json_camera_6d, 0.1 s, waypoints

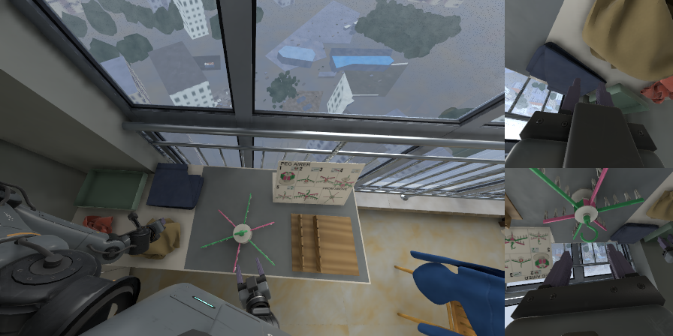R -15 369 631, -21 -30 93, -95 28 -13, 65. L -443 261 794, -20 1 98, -88 43 -19, 32. Base. Head 22 67. Camera 1007, 0 -39 -92
{"right": {"position": [-0.015, 0.369, 0.631], "rotation": [0.217, 0.912, 0.348, -0.952, 0.276, -0.129], "gripper": 0.065}, "left": {"position": [-0.443, 0.261, 0.794], "rotation": [0.423, 0.903, 0.079, -0.883, 0.430, -0.186], "gripper": 0.032}, "base": [0.000, 0.000, 0.000], "head": [0.384, 1.171]}

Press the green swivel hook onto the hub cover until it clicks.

{"right": {"position": [-0.015, 0.369, 0.629], "rotation": [0.220, 0.912, 0.347, -0.953, 0.277, -0.124], "gripper": 0.065}, "left": {"position": [-0.443, 0.261, 0.794], "rotation": [0.423, 0.903, 0.079, -0.883, 0.430, -0.186], "gripper": 0.032}, "base": [0.000, 0.000, 0.000], "head": [0.380, 1.170]}
